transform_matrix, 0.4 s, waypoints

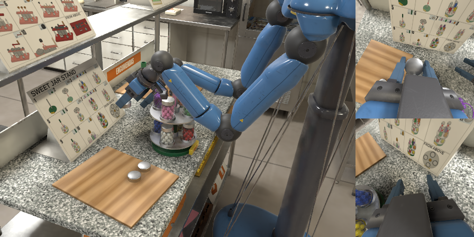R 639 -118 954, 63 44 -64, 57 -82 0, 62. L 645 137 1082, 63 -14 -76, -22 -98 -1, 47. Base. Camera 359 1175 1623, 7 -87 -50, -99 -11 4
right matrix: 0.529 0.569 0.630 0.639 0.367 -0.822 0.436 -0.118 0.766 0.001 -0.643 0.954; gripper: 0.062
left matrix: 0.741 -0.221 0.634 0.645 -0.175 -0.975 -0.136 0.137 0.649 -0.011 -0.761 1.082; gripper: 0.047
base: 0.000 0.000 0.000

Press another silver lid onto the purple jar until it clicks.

right matrix: 0.528 0.569 0.630 0.639 0.367 -0.822 0.436 -0.118 0.766 0.001 -0.643 0.954
left matrix: 0.720 -0.335 0.608 0.579 -0.259 -0.942 -0.212 0.051 0.644 -0.005 -0.765 1.114; gripper: 0.037
